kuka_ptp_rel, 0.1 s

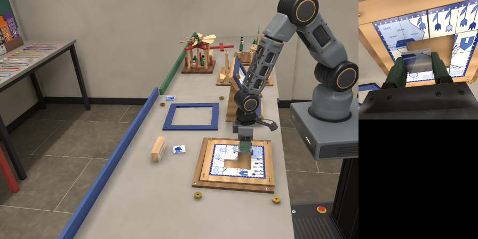R joints -14 30 127 0 24 25, 405 84 73, 0 0 -100, 21 98 0, 49. Torso joints 577. Base. Camera 603 1075 775, 4 -87 -50, -100 0 -9

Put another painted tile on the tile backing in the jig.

PTP_REL {A1 0.02, A2 1.37, A3 -1.43, A4 0.90, A5 1.60, A6 -0.81}
GRIP(42.7)
